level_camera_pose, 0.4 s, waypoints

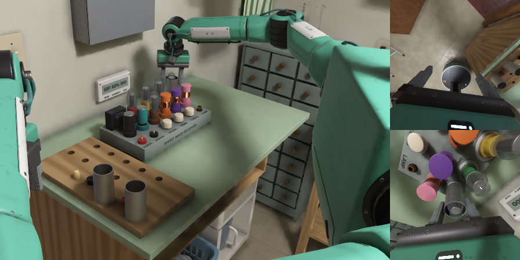R -52 544 1340, -3 98 20, -99 0 -16, 50. L -250 407 460, 0 100 0, 14 0 99, 110. Base. Camera 1572, 3 49 87, 100 -6 0
R487636585497598520401500484050 L438602365500600500514500599110 B500500500

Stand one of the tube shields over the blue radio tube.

R487636585497598520401500485065
